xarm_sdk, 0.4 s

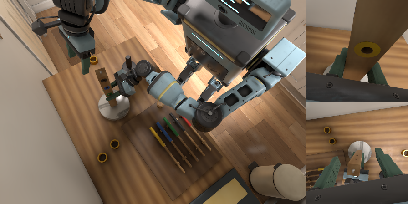R 619 -190 422, 30 0 -95, -6 -100 -2, 70. L 582 -164 162, 82 -30 -48, -34 -94 0, 36. Base. Camera 692 192 925, -29 -24 -93, -73 68 5
right.set_servo_cartesian([618.6, -190.2, 422.0, -178.9, -17.3, -3.6])
right.set_gripper_position(539)
left.set_servo_cartesian([581.8, -163.9, 162.1, 179.8, -61.4, -20.0])
left.set_gripper_position(277)
base.move(0.0, 0.0, 0.0)

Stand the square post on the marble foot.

right.set_servo_cartesian([618.4, -190.1, 422.0, -178.9, -17.3, -3.6])
left.set_servo_cartesian([581.8, -163.6, 154.3, 179.8, -61.4, -19.9])
left.set_gripper_position(0)
